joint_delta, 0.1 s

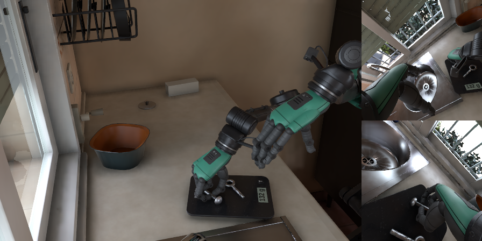R joints 88 1 -55 57 39 -77 30, 695 46 918, -1 0 -100, 97 25 -1, 0, tips 18 36 106, 20 55 108, 6 45 63, -10 42 56, -22 42 51. L joints 107 40 -50 90 64 -106 37, 585 205 1142, 0 0 -100, -100 0 0, 96, tips 15 12 123, 21 -106 124, 4 -106 125, -13 -107 122, -28 -104 102. Torso joints 168. Camera 902 776 1557, -16 -87 -47, -98 21 -5

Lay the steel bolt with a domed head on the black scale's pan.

R501499500498500500499501t501500500i500500499m500500500r500500500l500500500
